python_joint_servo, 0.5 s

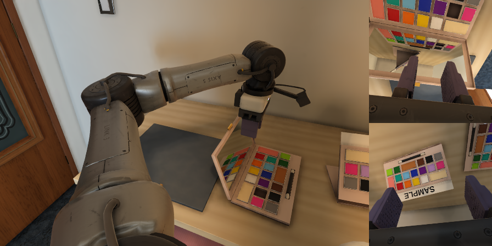R joints 111 22 -92 91 -70 96 -110, 515 -51 1088, 0 0 -100, 0 100 0, 94. L joints 85 46 -77 103 -91 101 -37, 522 233 959, 0 0 -100, -100 7 0, 37. Torso joints 470. Base. Camera 11 182 1290, 76 36 -54, 41 -91 -3
right.servo_j([1.939, 0.379, -1.599, 1.583, -1.227, 1.673, -1.925])
right.gripper.move(0.094)
left.servo_j([1.489, 0.805, -1.336, 1.802, -1.583, 1.758, -0.652])
left.gripper.move(0.037)
torso.move(0.470)
base.move(0.000, 0.000, 0.000)

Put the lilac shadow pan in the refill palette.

right.servo_j([1.937, 0.380, -1.600, 1.584, -1.229, 1.671, -1.924])
left.servo_j([1.482, 0.905, -1.333, 1.655, -1.613, 1.747, -0.902])
torso.move(0.472)
